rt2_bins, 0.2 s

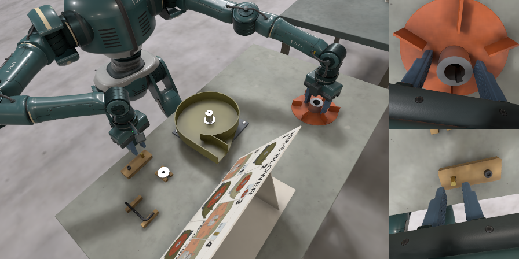R 403 -170 69, -1 0 -100, 25 -97 0, 25. L 616 438 20, 0 0 -100, 100 -5 0, 63. Base. Camera 950 -252 728, -57 31 -76, 58 81 -10

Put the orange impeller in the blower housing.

0 128 128 128 128 128 128 198 128 128 128 128 128 128 110 128 128 128
